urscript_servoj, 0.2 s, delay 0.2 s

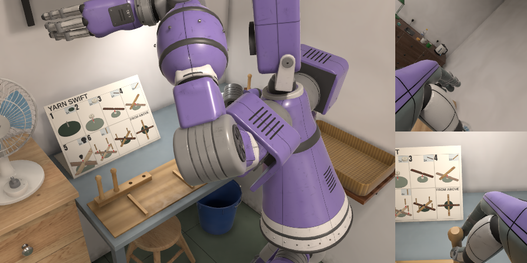R joints 20 39 -21 132 15 -76 84, 442 -157 194, 29 49 -82, 86 -51 0, 4, tips 15 32 124, 16 57 125, 7 45 62, -10 43 56. L joints 42 124 32 119 80 -88 148, 334 359 785, 98 -7 -20, -6 -100 6, 96, tips 15 12 123, 21 -106 124, 4 -106 125, -13 -107 122. Torso joints 511. Base. Camera -284 824 1014, 47 -67 -57, -82 -58 0
servoj([0.3543, 0.6809, -0.3613, 2.3101, 0.2663, -1.3188, 1.4639]) # right
rq_move(243) # right
set_thumb([0.015, 0.032, 0.124]) # right
set_index([0.016, 0.057, 0.125]) # right
set_middle([0.007, 0.045, 0.062]) # right
set_ring([-0.010, 0.043, 0.056]) # right
servoj([0.7322, 2.1683, 0.5662, 2.0738, 1.3943, -1.5343, 2.5839]) # left
rq_move(0) # left
set_thumb([0.015, 0.012, 0.123]) # left
set_index([0.021, -0.106, 0.124]) # left
set_middle([0.004, -0.106, 0.125]) # left
set_ring([-0.013, -0.107, 0.122]) # left
set_torso([0.511])
set_base([0.000, 0.000, 0.0000])

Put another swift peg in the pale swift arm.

servoj([0.0242, 0.8498, -0.0497, 2.4106, 0.2852, -1.2588, 1.6157]) # right
rq_move(255) # right
set_thumb([0.016, 0.045, 0.120]) # right
set_index([0.018, 0.044, 0.120]) # right
servoj([0.7290, 2.1683, 0.5642, 2.0762, 1.3926, -1.5341, 2.5869]) # left
set_base([0.000, 0.000, 0.0003])
